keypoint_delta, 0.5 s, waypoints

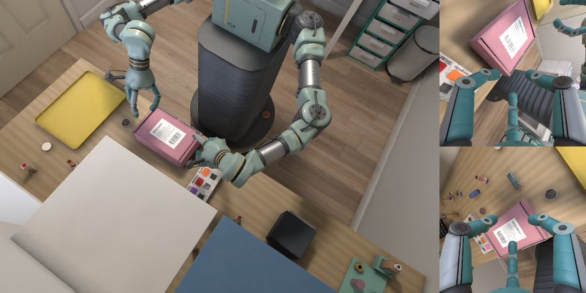R -210 852 486, -10 88 -46, 18 47 86, 60, tips 0 -38 147, 33 19 146, -33 19 147. L 2 873 368, -41 69 60, -61 -70 38, 50, tips 0 33 146, 29 -17 146, -29 -16 147. Base. Camera 1035, 7 92 38, 100 -7 0

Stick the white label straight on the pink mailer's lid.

done
